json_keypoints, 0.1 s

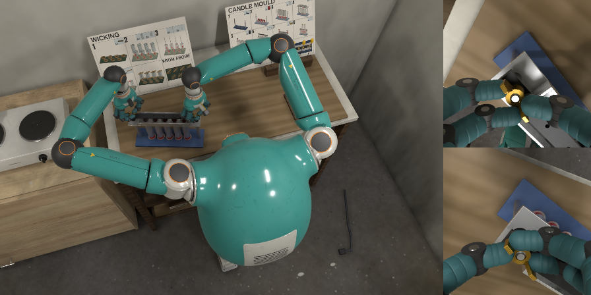R 337 107 1047, 1 1 -100, -38 92 1, 3, tips 0 -11 129, 12 2 128, -12 16 130. L 413 347 1052, 1 0 -100, 50 -87 1, 4, tips 0 12 129, 12 -15 132, -12 -3 130. Base. Camera -417 200 2193, 46 -11 -88, -27 -96 -2
{"right": {"points": [335.9, 105.8, 1166.5, 341.0, 96.8, 1046.4, 332.1, 118.1, 1046.6], "thumb": [0.0, -11.1, 129.0], "index": [11.5, 2.2, 127.8], "middle": [-11.5, 15.9, 130.5]}, "left": {"points": [411.6, 347.3, 1171.6, 418.6, 336.2, 1051.7, 406.6, 357.1, 1051.5], "thumb": [0.0, 12.0, 129.2], "index": [11.5, -15.4, 132.2], "middle": [-11.5, -3.0, 130.1]}, "base": [0.0, 0.0, 0.000]}

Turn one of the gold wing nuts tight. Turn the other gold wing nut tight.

{"right": {"points": [339.1, 107.2, 1166.4, 344.1, 97.1, 1046.2, 334.4, 120.8, 1046.5], "thumb": [0.0, -13.1, 129.0], "index": [11.5, 4.2, 127.8], "middle": [-11.5, 17.9, 130.5]}, "left": {"points": [414.2, 347.7, 1170.2, 421.7, 336.0, 1050.2, 408.5, 359.3, 1050.1], "thumb": [0.0, 14.0, 129.2], "index": [11.5, -17.4, 132.2], "middle": [-11.5, -5.0, 130.1]}, "base": [-0.1, -0.2, 0.000]}
